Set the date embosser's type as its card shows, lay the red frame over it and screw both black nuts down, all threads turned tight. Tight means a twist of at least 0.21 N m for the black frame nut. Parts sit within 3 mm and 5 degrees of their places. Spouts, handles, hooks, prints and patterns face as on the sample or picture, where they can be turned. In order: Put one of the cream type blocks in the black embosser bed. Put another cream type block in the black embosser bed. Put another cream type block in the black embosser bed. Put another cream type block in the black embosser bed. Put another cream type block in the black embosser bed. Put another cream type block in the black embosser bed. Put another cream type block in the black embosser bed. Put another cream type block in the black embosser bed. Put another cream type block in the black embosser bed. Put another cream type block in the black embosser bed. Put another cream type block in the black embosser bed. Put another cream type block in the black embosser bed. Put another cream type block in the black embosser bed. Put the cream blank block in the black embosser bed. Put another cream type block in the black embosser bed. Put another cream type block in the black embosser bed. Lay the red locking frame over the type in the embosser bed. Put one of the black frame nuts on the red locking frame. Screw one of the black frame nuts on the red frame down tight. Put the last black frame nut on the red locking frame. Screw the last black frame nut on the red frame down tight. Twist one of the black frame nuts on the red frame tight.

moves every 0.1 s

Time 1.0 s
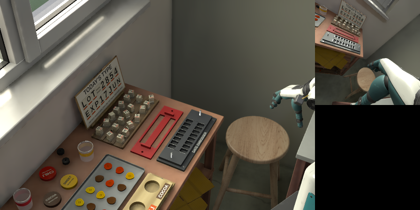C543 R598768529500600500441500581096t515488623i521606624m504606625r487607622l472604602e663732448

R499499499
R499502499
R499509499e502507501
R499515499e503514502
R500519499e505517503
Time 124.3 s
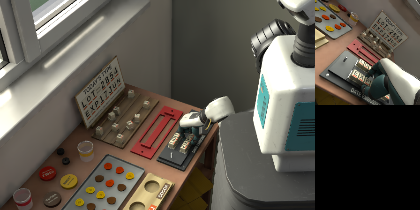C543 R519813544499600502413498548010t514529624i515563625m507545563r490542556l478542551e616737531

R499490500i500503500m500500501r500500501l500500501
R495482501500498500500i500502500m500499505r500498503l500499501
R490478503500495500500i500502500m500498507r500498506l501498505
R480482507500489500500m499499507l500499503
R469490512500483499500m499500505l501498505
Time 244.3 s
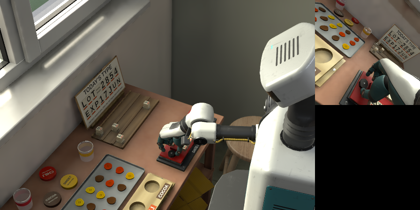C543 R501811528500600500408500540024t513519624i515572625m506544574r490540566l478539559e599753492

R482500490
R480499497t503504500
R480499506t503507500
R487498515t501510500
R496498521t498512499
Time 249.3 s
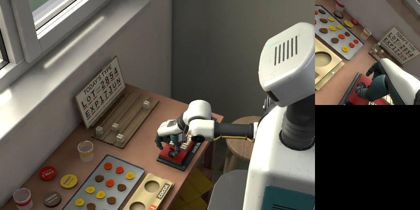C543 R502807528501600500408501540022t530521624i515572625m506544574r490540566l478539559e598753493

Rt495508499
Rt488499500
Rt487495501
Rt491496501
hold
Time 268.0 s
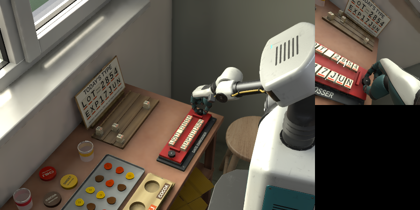C543 R533811582499600500418500558008t509531623i517564625m506545563r490543556l478542551e602723517

hold
Rt515540479
hold
Rt516540479i505463481
R501498500500502499500
R500497500500504499500
R501497500501507500500t517540479
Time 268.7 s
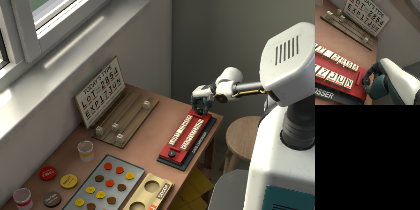C543 R533811582500600500419500559008t510531623i517564625m506545563r490543556l478542551e602724517

R501498500501510500500
R501498500500512500500
R501497500500513499500t518540478i505464481
R501497500500512499500
R501498500500511499500t521541478
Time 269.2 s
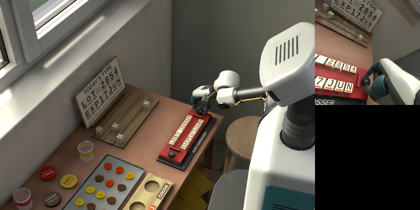C543 R533811582500600500431500572008t508531623i518564625m506545563r490543556l478542551e603727515

R501497500500510500500
R502497500500508500500
R502498500500506499500
hold
hold
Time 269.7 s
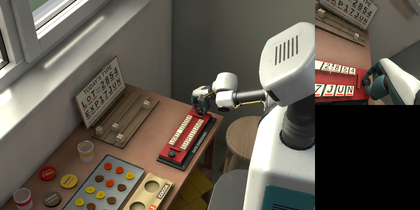C543 R533811582499600500438500579007t506531623i518563625m506545563r490543556l478542551e603728514

R502497500t517532487i503470486
Rt507511498i500490497
R502496500t500499500i500501500
R502495500t501497500i500503500
R503493500t501495500i500505500
R502489500t506484500i499514500m500499505r500498504l501498503
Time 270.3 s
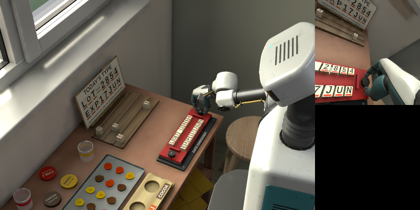C543 R533810582500600500439500579013t505528623i518568625m506545563r490543556l478542551e603727514

R498478501t507487501i497516500m500500506r500499504l500499503
R493468503t507492501i497510500m500500506r500498507l500499504
R487467504t504499501i498499500m500500506r500499504l500499502
R484472505t503501500m500499505r500500503l501498504
R487482505r500500502l501499504
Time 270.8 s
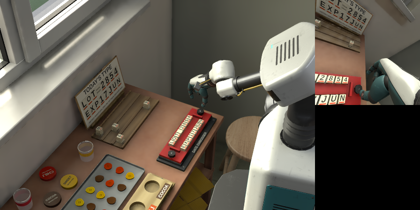C543 R529798584500600500439500580030t514516624i515578625m506544573r490541563l478540556e602712522

R492491503t501501500r500500502l501499503
R497497500r500500502l500500502
Rr500500502
hold
Rr500499501
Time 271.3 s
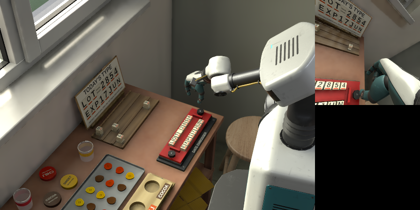C543 R526796586500600500439500580028t515517624i515577625m506543574r490541566l478539560e600713522

hold
hold
hold
hold
hold
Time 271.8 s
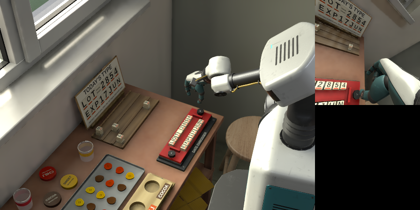C543 R526796586500600500439500580028t515517624i515577625m506543574r490540566l478539560e600713522

done
